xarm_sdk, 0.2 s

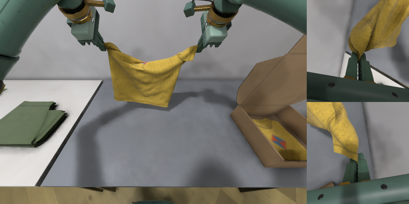R 620 -183 360, 57 -1 -82, 82 1 57, 3. L 615 197 368, 57 -1 -82, -82 -1 -57, 4. Base. Head 0 45. Camera 181 0 497, 71 0 -71, 0 -100 0
right.set_servo_cartesian([620.4, -182.8, 360.1, 145.2, 0.7, 90.0])
right.set_gripper_position(27)
left.set_servo_cartesian([615.3, 197.1, 368.1, -145.1, -0.7, -89.6])
left.set_gripper_position(33)
base.move(0.0, 0.0, 0.0)
head.move(0.0, 45.0)

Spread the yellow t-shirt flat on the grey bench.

right.set_servo_cartesian([619.5, -182.8, 360.4, 145.1, 0.7, 90.0])
right.set_gripper_position(1)
left.set_servo_cartesian([615.1, 197.1, 368.4, -144.8, -0.7, -89.6])
left.set_gripper_position(12)
base.move(0.2, 0.0, 0.0)
